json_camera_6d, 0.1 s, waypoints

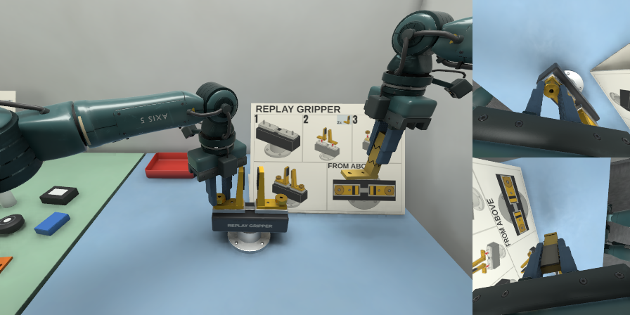R 283 -7 450, -1 87 49, 4 49 -87, 23. L -37 85 497, -1 87 49, 81 -28 51, 24. Base. Head 1 29. Camera 1218, 0 -87 -49
{"right": {"position": [0.283, -0.007, 0.450], "rotation": [0.999, -0.008, 0.037, 0.036, 0.491, -0.870], "gripper": 0.023}, "left": {"position": [-0.037, 0.085, 0.497], "rotation": [-0.585, -0.404, 0.703, 0.811, -0.284, 0.512], "gripper": 0.024}, "base": [0.000, 0.000, 0.000], "head": [0.010, 0.508]}

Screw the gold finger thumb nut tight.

{"right": {"position": [0.282, -0.008, 0.450], "rotation": [0.999, -0.001, 0.039, 0.034, 0.492, -0.870], "gripper": 0.010}, "left": {"position": [-0.037, 0.085, 0.497], "rotation": [-0.632, -0.387, 0.671, 0.775, -0.307, 0.553], "gripper": 0.010}, "base": [-0.001, 0.000, 0.000], "head": [0.010, 0.508]}
